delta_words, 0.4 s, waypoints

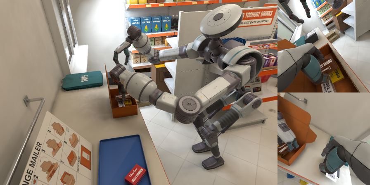R -146 494 1267, 2 100 -8, -97 0 -23, 30, tips 22 33 153, 30 83 155, 6 83 155. L -135 647 1029, 2 100 -6, 21 -6 -98, 54, tips 21 -20 153, 30 -93 154, 6 -94 154. Base. Camera 1509, -2 52 86, 100 3 0

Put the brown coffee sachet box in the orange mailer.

R right 0 tipaway 0 open 1t500500500i500500500m500500500 L right 0 close 3t500500500i500501500m500500500 B500500500
